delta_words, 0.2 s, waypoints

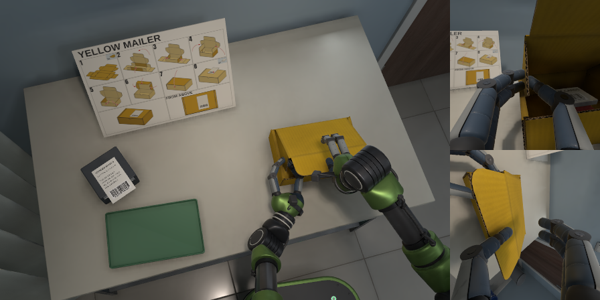R 281 1113 389, -13 70 70, -13 -72 69, 42, tips 0 -29 145, 12 30 147, -12 30 146. L 182 1236 399, -6 -13 99, 99 14 8, 0, tips 0 9 145, 12 -7 145, -12 -6 146. Base. Camera 2144, 1 94 33, 100 -1 0

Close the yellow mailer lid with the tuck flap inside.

R down 20 near 10 tipnear 2 open 1t500498501i500500500m500500500 L left 1 up 1 away 1 tipaway 0 open 1t500483492i500518491m500506498 B500500500
